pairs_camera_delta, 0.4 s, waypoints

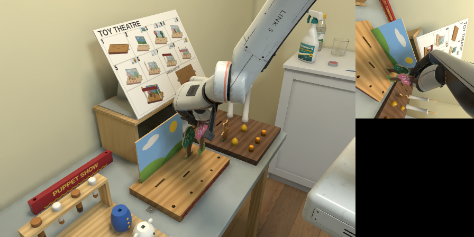R 70 4 867, 31 40 86, -85 -30 44, 0, tips 21 56 176, 34 76 178, 9 77 177, -15 61 79, -31 60 72. Base. Camera 610, -2 -86 -50

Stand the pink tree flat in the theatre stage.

position x=-104 y=+52 z=-72 rotation rx=+0.1 ry=+0.1 rz=-0.1 thumb thumb_x=+2 thumb_y=+18 thumb_z=-7 index index_x=-2 index_y=-9 index_z=-4 middle middle_x=-1 middle_y=-8 middle_z=-4 ring ring_x=+0 ring_y=+1 ring_z=+0 little little_x=+1 little_y=-1 little_z=+0 | base forward=+0 left=+0 turn_left=+0.0
